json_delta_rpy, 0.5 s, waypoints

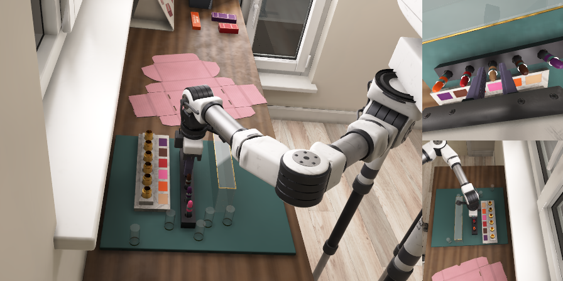R 691 -72 866, 1 1 -100, 0 100 1, 26. Base. Camera 803 848 1723, -14 -76 -63, -99 7 13

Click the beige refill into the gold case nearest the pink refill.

{"arm": {"position": {"x": 0.1, "y": 0.1, "z": -0.9}, "grip": 0.00}, "base": {"forward": 0.2, "left": 0.1, "turn_left": 0.0}}
